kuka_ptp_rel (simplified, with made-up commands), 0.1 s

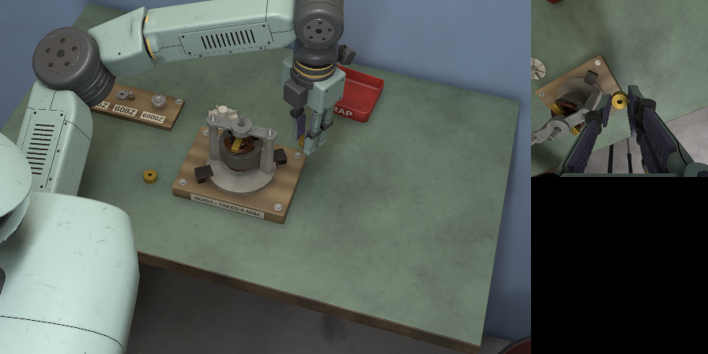R joints -3 108 76 87 72 105 -49, 606 -362 154, 0 0 -100, -64 -76 0, 23. Torso joints 609. Base. Camera -308 -344 1166, 63 3 -78, 8 -100 3

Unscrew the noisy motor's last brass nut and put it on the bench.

PTP_REL {A1 0.65, A2 -0.88, A3 0.91, A4 0.41, A5 0.85, A6 -0.89, A7 8.31}
GRIP(17.3)
